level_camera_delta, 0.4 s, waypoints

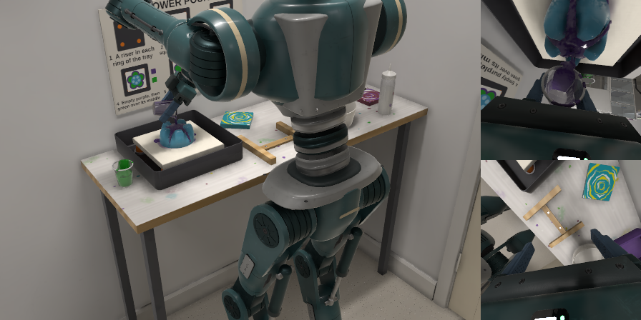R 92 535 1411, -8 100 -1, -19 0 98, 110. L -245 614 1323, -65 74 -16, 30 6 -95, 49. Base. Camera 758, -1 51 86, 100 3 0

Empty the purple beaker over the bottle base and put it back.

R500500500 L507491503488500535498
